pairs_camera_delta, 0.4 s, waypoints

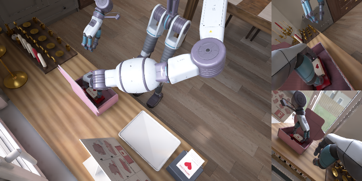R -255 -253 1106, -18 67 72, -54 54 -64, 9, tips 22 43 153, 30 74 154, 6 71 155. L -236 -3 1062, -10 58 81, 70 62 -36, 74, tips 21 -11 154, 30 -105 155, 6 -105 154. Camera 1720, 6 -55 -83

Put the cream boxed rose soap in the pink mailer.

R: position x=+0 y=-1 z=-7 rotation rx=+0.1 ry=+0.0 rz=-0.1 grip=-9 thumb thumb_x=+0 thumb_y=+6 thumb_z=+0 index index_x=+0 index_y=-6 index_z=+0 middle middle_x=+0 middle_y=-7 middle_z=+0 | L: position x=+1 y=-9 z=-12 grip=+11 thumb thumb_x=+0 thumb_y=+6 thumb_z=+0 index index_x=+0 index_y=-5 index_z=+0 middle middle_x=+0 middle_y=-5 middle_z=+0
